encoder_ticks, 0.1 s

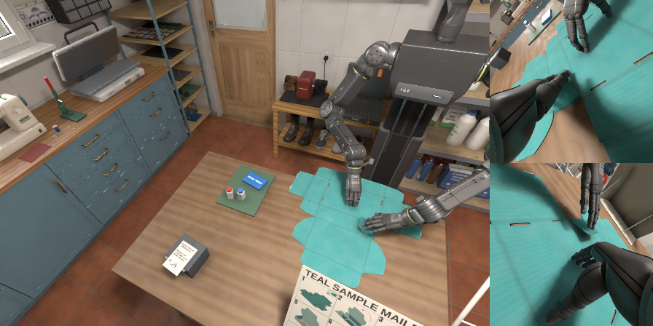R joints 13 28 -41 100 21 -60 15, 454 -103 868, -6 -3 -100, 88 47 -6, 81, tips 13 -10 103, 18 89 104, 4 89 105, -11 90 102, -24 88 86. L joints 63 18 -95 53 103 -43 -54, 562 62 877, -3 12 -99, -23 96 13, 26, tips 47 -87 63, 23 -121 81, 4 -130 85, -15 -121 81, -34 -104 71. Torso joints 874. Base. Camera 1258 -70 1832, -55 -43 -71, -53 84 -9
2199,2362,1579,3191,2287,1370,2219,81,13,-10,103,18,89,104,4,89,105,-11,90,102,-24,88,86,2766,2255,969,2649,3218,1555,1439,26,47,-87,63,23,-121,81,4,-130,85,-15,-121,81,-34,-104,71,874,0,0,2048

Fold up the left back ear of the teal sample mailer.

2209,2355,1573,3167,2300,1359,2211,81,13,-10,104,18,89,104,3,91,107,-11,90,102,-24,88,86,2769,2251,968,2645,3215,1551,1443,26,47,-87,63,22,-120,82,4,-130,84,-15,-121,81,-34,-105,69,873,0,0,2048
